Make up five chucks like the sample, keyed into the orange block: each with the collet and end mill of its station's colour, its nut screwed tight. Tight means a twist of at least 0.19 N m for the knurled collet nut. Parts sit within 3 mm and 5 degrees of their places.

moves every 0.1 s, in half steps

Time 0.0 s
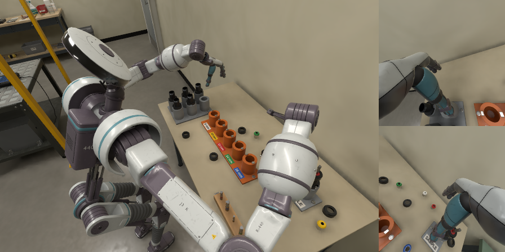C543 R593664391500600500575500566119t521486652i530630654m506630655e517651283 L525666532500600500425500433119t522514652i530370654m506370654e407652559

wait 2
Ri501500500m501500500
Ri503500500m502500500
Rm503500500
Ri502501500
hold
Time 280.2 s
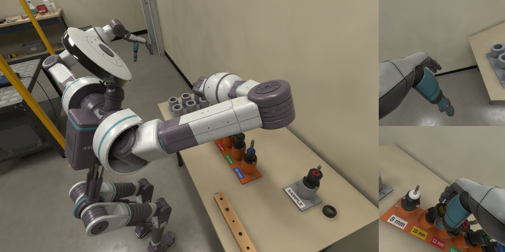C543 R528688474501600499588500547055t521520653i534596655m509596654e550595363 L401647605500600500425500434119t522514652i530370654m506370654e285623536

R502498500502404502500e495524385
R502500498502414502500
R500498500503420504500e490512431
R502500500503432504500
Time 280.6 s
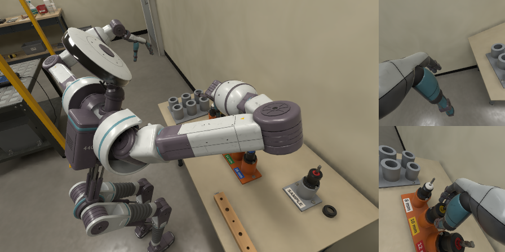C543 R528688474502600498541501591055t521520653i534596655m509596654e549598345 L401647605500600500425500434119t522514652i530370654m506370654e285624536

R502498500503442504500
R502502500500446502500e496498487
R502500502500446502500e501510492
R500500502500446502500e510544486
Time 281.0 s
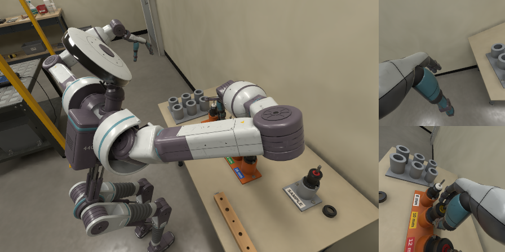C543 R528688474502600499506501600055t521520653i534596655m509596654e548599341 L401647605500600500425500434119t522514652i530370654m506370654e285624536

R502500500501446504500e514570489
R502500500501444504500e516576497
R502500500500442502500
R500500500500438502500
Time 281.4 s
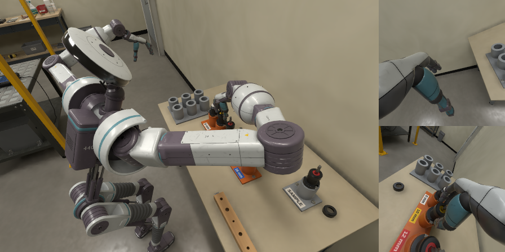C543 R528688474502600500462500592055t521520653i534596655m509596654e551612341 L401647605500600500425500434119t522514652i530370654m506370654e285624536

R500500502498430502500
R500502502498424502500
R500502502498414502500e517526576
R498500502496402503500
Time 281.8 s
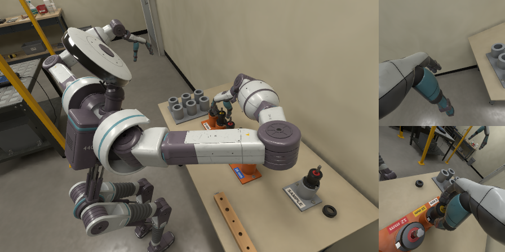C543 R528688474501600501419500559055t521520653i534596655m509596654e554619351 L401647605500600500425500433119t522514652i530370654m506370654e285624537

R498498502496394501500e512516609
R499500504496390501500e506506619 Le498496498
R498500502496388501500
R499498504496388499500e493480615
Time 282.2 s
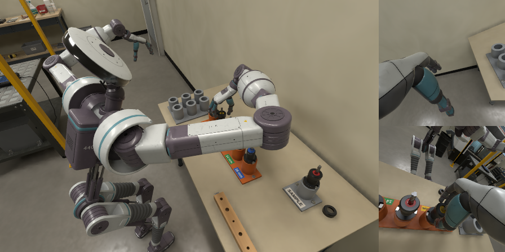C543 R528688474500600502401501484055t521520653i534596655m509596654e555622372 L401647606500600500425500433119t522514652i530370654m506370654e285623536

R498504500496388499500e488474610
R498496502495388497500e484468598
R496498503495388497500e478452587
R498498502497392496500e473424578
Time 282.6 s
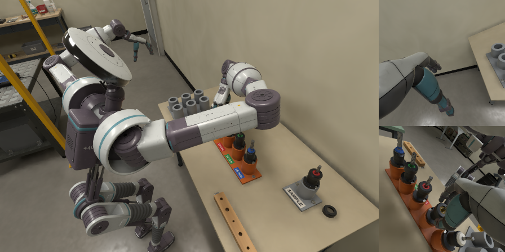C543 R528689474500600501443501418055t521520653i534596655m509596654e553615391 L401647605500600500425500434119t522514652i530370654m506370654e285624537

R498496502498416498500e478434548
R498498498497444496500e483454531
R500498498497472496500
R502498500498490498500
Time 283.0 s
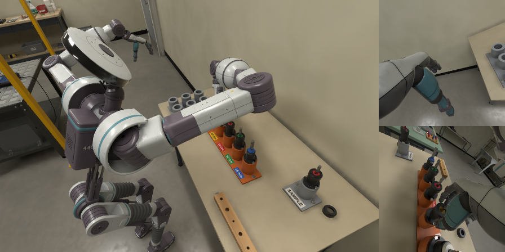C543 R528688474501600501485501401055t521520653i534596655m509596654e549605398 L401647605500600500425500434119t522514652i530370654m506370654e285624537

hold
hold
R498500500500502500500t500502500i500499500
R498500500500504500500t500506500i500495500m500496501
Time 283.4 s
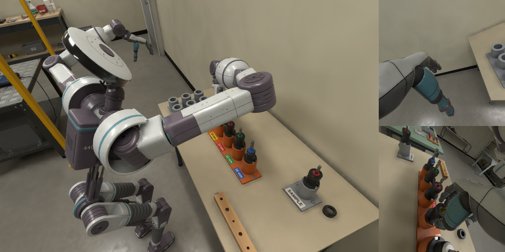C543 R528688474501600500485500401055t521520653i534596655m509596654e549605399 L401647605500600500425500434119t522514652i530370654m506370654e285624537

R498502500500506500500
Rt500505500i500495500m500495500
R500500502500504500500t500499500i500495500m500494500
R500500500500506500500i500495500m500494500
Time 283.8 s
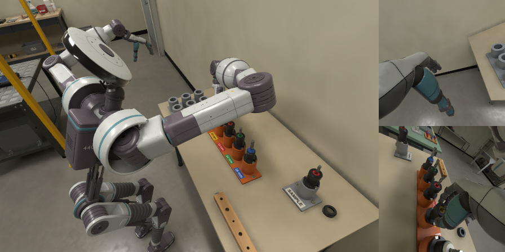C543 R528688474501600500482500402045t521524653i534590655m509590655e549606399 L401647605500600500425500434119t522514652i530370654m506370654e285624536

R498500500500510500500t500501500i499500500m500499500
R498500502500514500500t501513498i499495499m499495498
R498500502500526500500t502525495i499490498m499490496e501498494
R500500502500542500500t503532492i498484496m499486495
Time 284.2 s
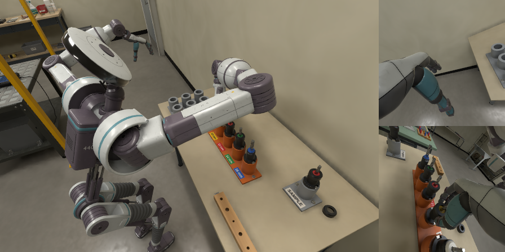C543 R528688474501600500470500404041t521526653i534589655m509588654e549606398 L401647605500600500425500433119t522514652i530370654m506370654e285624536

R500500500502570500500t503530492e509508470
R500500498502596500500t503531491i498482495m500485495e514510449
R500500498502612502500e516508426
R500500498502614502500i498483496e515506410
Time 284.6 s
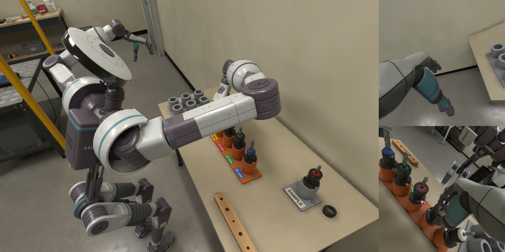C543 R528688475502600500420501441040t520527653i535587654m509586654e552607389 L401647605500600500425500434119t522514652i530370654m506370654e285624536

R500500498502614502500e513504396
R500500498502614502500e508500389
R500500498504614501500
R498498498504612501500e495486383
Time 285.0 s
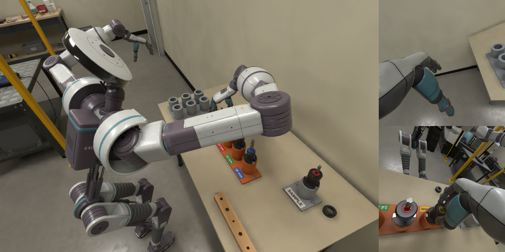C543 R528688475502600499402502519040t519526653i535587654m509586654e553607368 L401647605500600500425500434119t522514652i530370654m506370654e285624537

R498498498504606501500
R498500498504600499500t506532491e481460412
R496498499504588499500
R496498499504572499500e477444457
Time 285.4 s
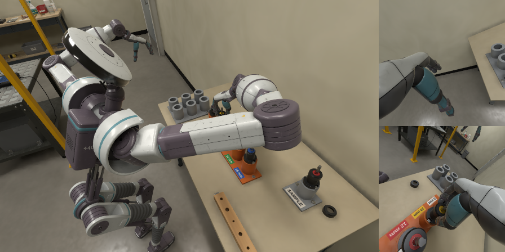C543 R528688475501600499439502579040t519526653i535586654m509586654e550599350 L401647605500600500425500434119t522514652i530370654m506370654e285624536

R496498499504564499500
R496500501502560498500e466404502
R496498501502552498500t507533491m499487496
R496498501502542498500e467418522
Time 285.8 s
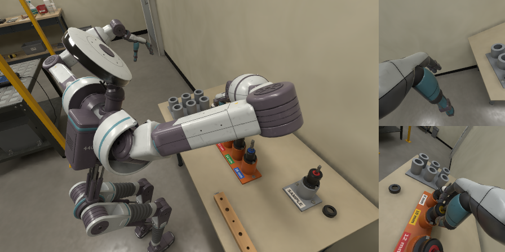C543 R528688474500600500479501598040t519526653i535586654m509586654e544582350 L401647605500600500425500433119t522514652i530370654m506370654e285624536

R496498501502538498500e480454512
R496500499500538498500e490480504
R496500499500538500500e501504494
R494498501500538498500e512530486
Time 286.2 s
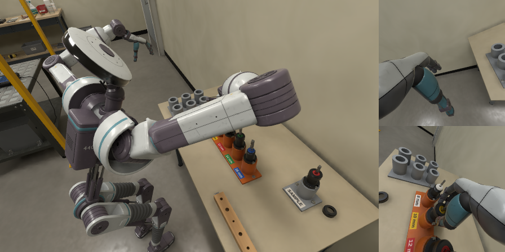C543 R528688474500600500507500600039t519527653i535587654m508586654e541577350 L401647605500600500425500434119t522514652i530370654m506370654e285624536

R494500501500548498500e527564477
R496500501502562498500t509533491i497484496e534586484
R498498500502570498500e534586498
R496498501502580498500e531578529
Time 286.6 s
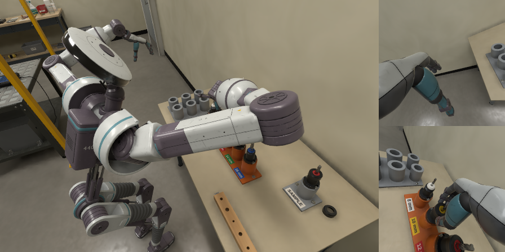C543 R528688474500600500547500588040t520527653i534587654m508586654e547592348 L401647605500600500425500434119t522514652i530370654m506370654e285624537

R496498503500590498500
R495498505500600498500
R495498505499606496500e504482631
R495498505497612496500
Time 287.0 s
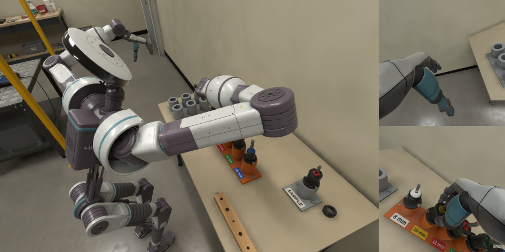C543 R528689474499600501593501537040t521527653i534587655m508586654e550597365 L401647605500600500425500434119t522514652i530370654m506370654e285624537

R495498505497614496500e488478644
R497498505498614498500e478474634
R497498507496612499500
R497498507496592499500t505532491i497482495e486508586
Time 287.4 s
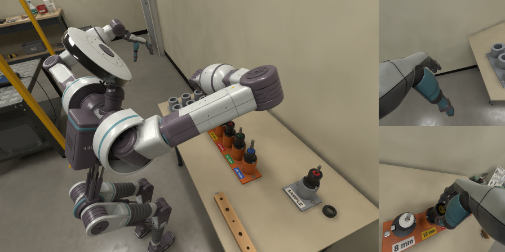C543 R528688474500600502590501456040t522527653i534588655m508586654e548594389 L401647605500600500425500433119t522514652i530370654m506370654e285624537

R499498504496550499500
hold
hold
hold
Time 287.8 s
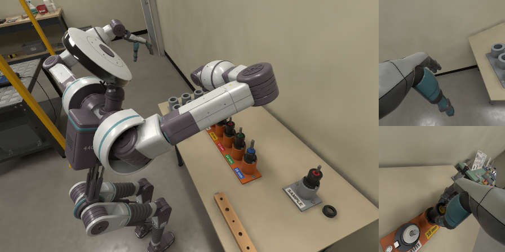C543 R528689474501600500578500437040t521527653i533588655m508587654e547595395 L401647605500600500425500434119t522514652i530370654m506370654e285624537

Rt503518496i499490498m500492498
R499498504500496500500t500502500i500499500m500499500
R499498504500494500500t500499500i500501500m500501500
R498498502500492500500
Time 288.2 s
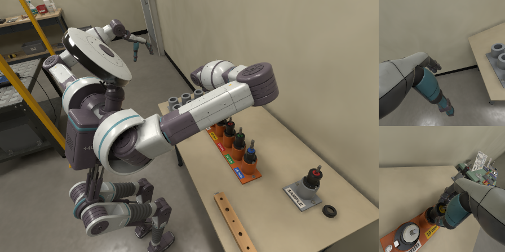C543 R528688474501600500579500439043t521526653i534590655m508588655e547595395 L401647605500600500425500434119t522514652i530370654m506370654e285624537

R500498502500488500500t500499500
R500498502500484500500i499500500m500500499
R500498502500472500500t500496500i499503500m500504500
R500500502500456500500t500494500i500507500m501508500e503490471
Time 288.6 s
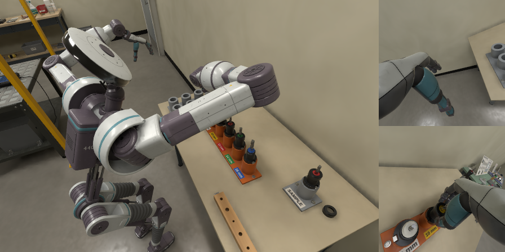C543 R528688474500600500586500449047t521524653i533592655m508591654e547594393 L401647605500600500425500434119t522514652i530370654m506370654e285624537

R500500500500428498500t500495500m502508500
R500500500500402500500t500498500i501502500m501504500e510492413
R499500496500390500500m501500500
R501498496502390500500m500498500e511510370
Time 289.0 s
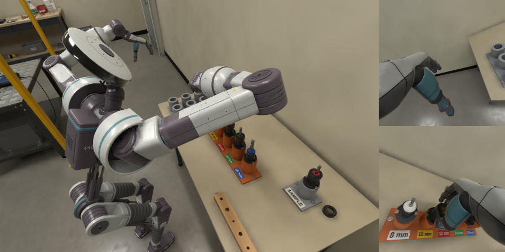C543 R527688475500600499600500510057t521520653i534596655m509597655e549593377 L401647606500600500425500434119t522514652i530370654m506370654e285624537

R501500496502392500500
R502498498502394502500e500524366
R502500498502402502500
R500500500502412502500e493518408
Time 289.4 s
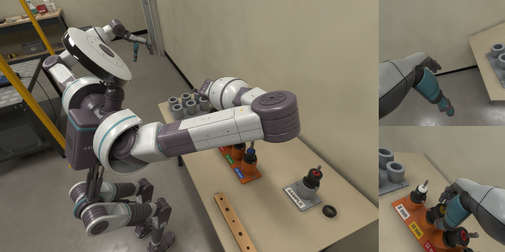C543 R527688474502600498566500575056t521520653i534596655m509596655e550597353 L401647605500600500425500434119t522514652i530370654m506370654e285624536

R500500498503422504500
R502500500503432504500
R502500500503440504500e493500469
R502502500500444502500
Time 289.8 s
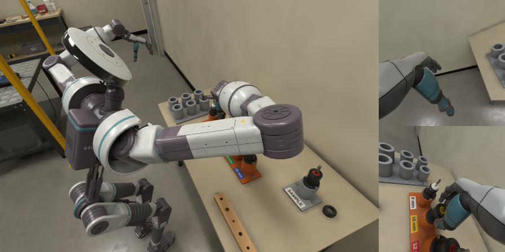C543 R527688474501600499525500597056t521520653i534596655m509596655e548598343 L401647605500600500425500434119t522514652i530370654m506370654e285624536

R502500500500446502500e502514486
R502500500500446502500e510548486
R502502500500446502500e515568491
R502502500500446502500e516578499
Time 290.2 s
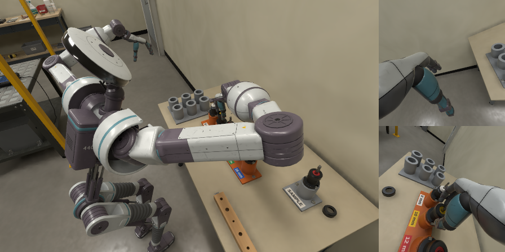C543 R527688474502600500481500598056t521520653i534596655m509596655e549605341 L401647605500600500425500433119t522514652i530370654m506370654e285624536

R502500500500444502500
R500502500498436502500
R498500500498430502500
R498502502498424502500
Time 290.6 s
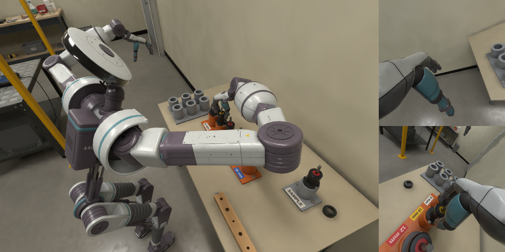C543 R528688474502600501440500580056t521520653i534596655m509596655e552616345 L401647605500600500425500433119t522514652i530370654m506370654e285624537

R500502502496414503500e517526574
R500502500496402503500
R498502502496394501500e511512612
R498502502496390501500
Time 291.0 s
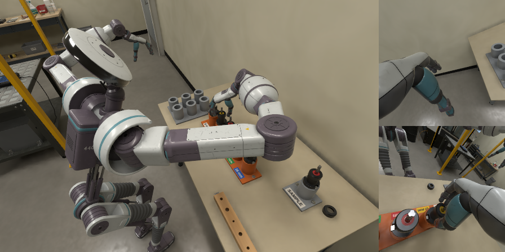C543 R528688474501600501403501525056t521520653i534596655m509596655e555621361 L401647605500600500425500434119t522514652i530370654m506370654e285624537

R498500502496388501500e500500620
R498504500496388499500e493486617
R498498502495388497500e488474608
R498496502495388497500e484472598
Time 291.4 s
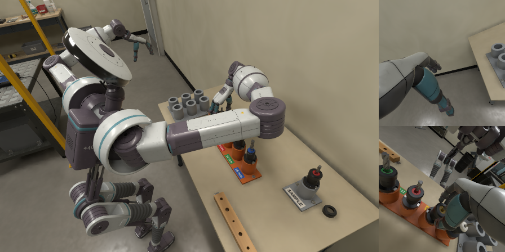C543 R528688474500600502415501447056t521520653i534596655m509596655e554620383 L401647605500600500425500433119t522514652i530370654m506370654e285624537

R496500501495388497500e478448587 Le500500500
R498500500497392496500e473424578
R498496500497414496500e478438550
R500498500495444497500
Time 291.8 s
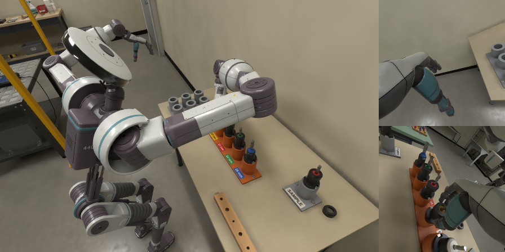C543 R527688475500600501473501404056t521520653i534596655m509596655e550609397 L401647606500600500425500434119t522514652i530370654m506370654e285624537

R502500498497472496500
R502502500
hold
hold
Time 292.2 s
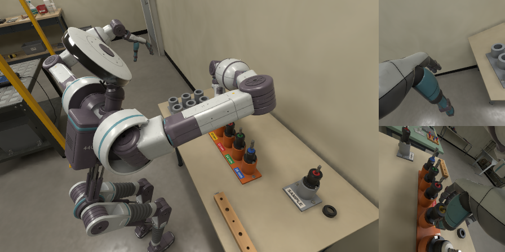C543 R528688474501600500485501401056t521520653i534596655m509596655e550608399 L401647605500600500425500434119t522514652i530370654m506370654e285624536

R498500500500502500500t500501500i500497500m500498500
R500500500500504500500t500505500i500494500m500495500
R502500498500504500500i500494500m500495500
R502500498500504500500t500505500i500493500m500495500
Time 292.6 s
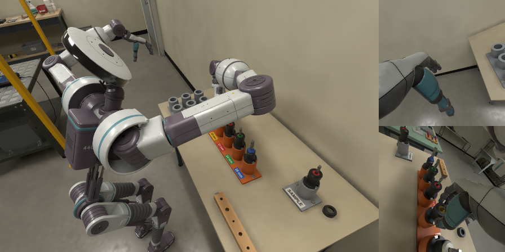C543 R528688474501600500483500401047t521523653i534591655m509592655e550608398 L401647605500600500425500434119t522514652i530370654m506370654e285624536

R500502500500504500500t500504500i500493500m500495500e498492500
R500502502500506500500t500499500i500498500m500495500e498496502
R498500502500510500500m500499500
R500500502500514500500t501512498i499491498m500495498
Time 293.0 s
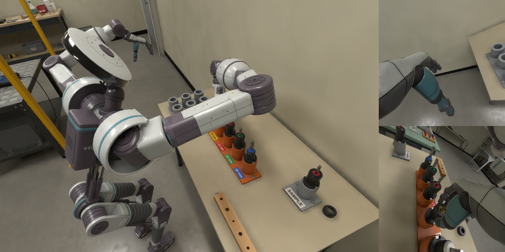C543 R528688474501600500478500402045t521523653i534589655m509588655e550608398 L401647605500600500425500434119t522514652i530370654m506370654e285624537

R500502500500526500500t502524495i498485496m499490496
R500502500500542502500t503533491i497481495m499485494e506508485
R500500500500570502500m499486495e509506468
R500500500500598500500i497481495e512508451
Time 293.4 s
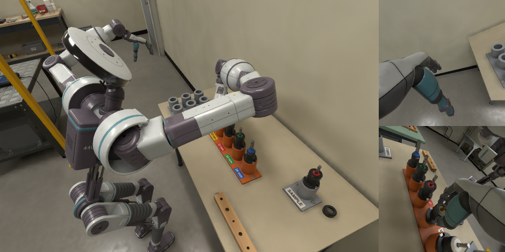C543 R528688474501600500449501414040t521527653i534587655m508586654e551609395 L401647605500600500425500434119t522514652i530370654m506370654e285624536

R500500500502612500500t503528493i498483496m500488496e516512426
R500500498502614502500t504531491i498481495m500486495e515508410
R500500498502614502500
R500500498502614502500m500487496e507500387
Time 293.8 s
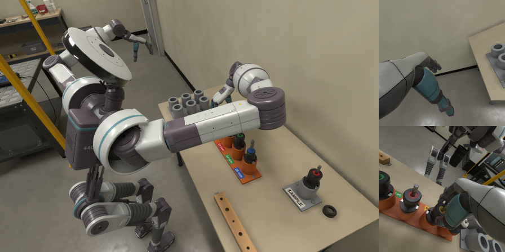C543 R528689475502600499402502478039t520526653i535586655m509586654e553610379 L401647605500600500425500434119t522514652i530370654m506370654e285624536

R502500498504614501500t504532491
R500500498504612501500e494486381
R500500498504606501500
R500500498504598499500e482464408
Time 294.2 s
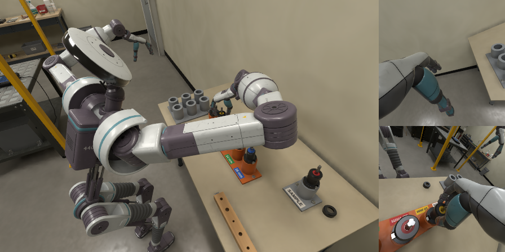C543 R528689475501600498417502556039t520526653i535586655m509586654e553607357 L401647605500600500425500434119t522514652i530370654m506370654e285624536

R500498498504586499500
R498498498504572499500e480450451
R498500498504562499500
R498500498502560498500e474422488
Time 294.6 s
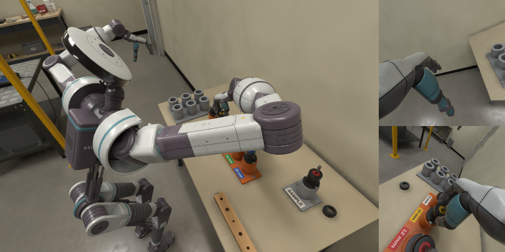C543 R528689475500600499459500591039t519526653i535586655m509586654e549597346 L401647605500600500425500434119t522514652i530370654m506370654e285624536

R498500498502554498500
R498500498502548498500e473428511
R498498498500544498500t507532491e483454507
R498500498500542498500e494488501
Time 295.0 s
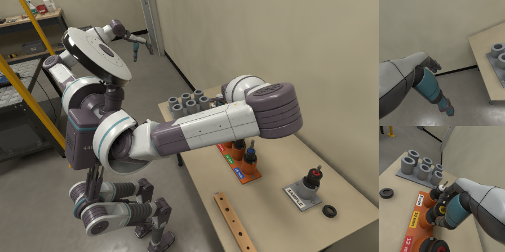C543 R528689474500600500495500600039t519527653i535586655m509586654e544584348 L401647605500600500425500434119t522514652i530370654m506370654e285624537

R498500498500542498500e507520491
R496500499500550498500e518552485
R496500501502560498500e525572490
R498498500502568498500e527580504
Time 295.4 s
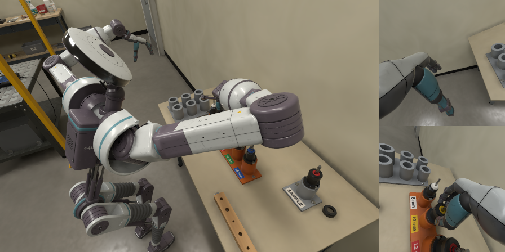C543 R528689474499600499526501597039t520527653i535586655m509586654e547593345 L401647605500600500425500434119t522514652i530370654m506370654e285624537

R498498500501576496500e527574530
R496498501499588496500
R496498503500596498500
R496498503500604498500e505480625
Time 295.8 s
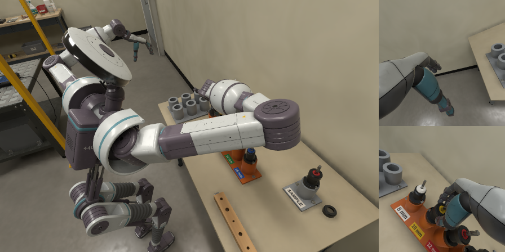C543 R528689474499600501581501559039t520527653i535587655m509586654e551602356 L401647605500600500425500433119t522514652i530370654m506370654e285624537

R496498503499610496500
R496498503497614496500e488466646
R497498505496614499500e481476641
R497498505496614499500e482488621
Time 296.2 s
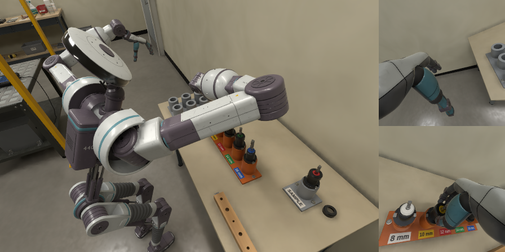C543 R528689474499600502598501482039t520527653i535587655m509586654e550597382 L401647605500600500425500434119t522514652i530370654m506370654e285624537

R497498505496604499500e475480604
R497498505496564499500e478472564
hold
hold
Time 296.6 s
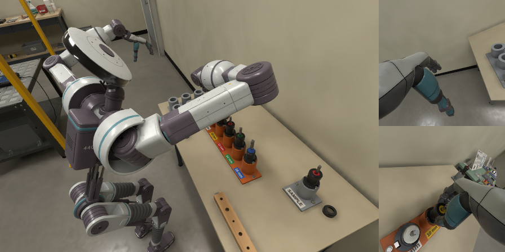C543 R528689474500600501578500437039t521527653i535587655m509587654e547594395 L401647605500600500425500434119t522514652i530370654m506370654e285624537

hold
Rt504522495i497486497m500490497
R499498504500496500500t501507499i499496499m500497499
R498498502500494500500t500499500i500501500m500501500
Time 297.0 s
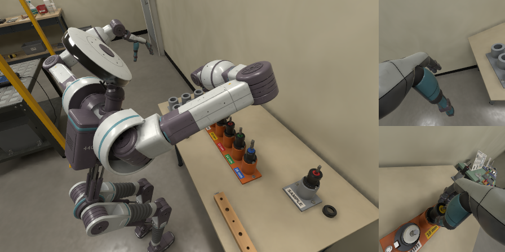C543 R528689474500600500578500438040t521527653i535588655m509587654e547594395 L401647605500600500425500434119t522514652i530370654m506370654e285624537

R498498502500492500500
R498498502500488500500t500499500
R500498502500484498500t500499500i500500499m500500499
R500498502500470498500t500497500i500502500m500502500
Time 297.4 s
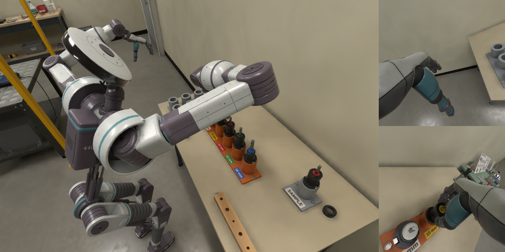C543 R528689474501600500583500444044t521525653i535590655m509589654e547594394 L401647605500600500425500434119t522514652i530370654m506370654e285624537

R500498502500454500500t500494500i499507500m500507500e503490469
R500500500500426500500m500508500
R500500500500400500500t501497500i499504500m500506500e511490409
R500498498500388500500i499500500m500501500
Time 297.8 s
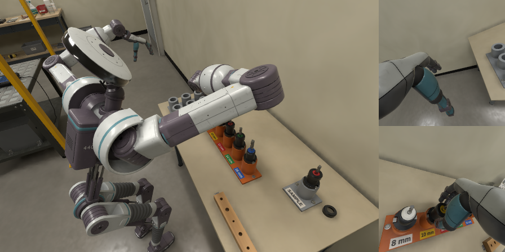C543 R528689475500600499600500490057t521520653i534596655m509597654e548592383 L401647606500600500425500434119t522514652i530370654m506370654e285624536

R501496496502386500500e510512366
R501498496502388500500m500498500e507520359
R502500498502392502500
R502500498502404502500e497528385
